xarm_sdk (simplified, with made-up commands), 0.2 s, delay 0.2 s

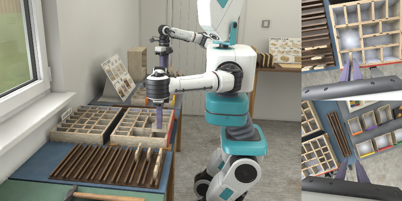R 399 -379 239, 0 0 -100, -45 -89 0, 30. L 351 108 91, 0 0 -100, 4 -100 0, 9. Base. Camera 151 1437 666, 17 -93 -32, -98 -18 0
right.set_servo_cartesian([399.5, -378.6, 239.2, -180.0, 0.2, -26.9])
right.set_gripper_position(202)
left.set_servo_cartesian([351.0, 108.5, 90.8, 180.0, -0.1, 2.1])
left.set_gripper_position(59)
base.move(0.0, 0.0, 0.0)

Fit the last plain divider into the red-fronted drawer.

right.set_servo_cartesian([399.4, -378.6, 239.2, -180.0, 0.2, -26.9])
left.set_servo_cartesian([351.2, 108.3, 79.5, 180.0, -0.1, 2.0])
left.set_gripper_position(0)
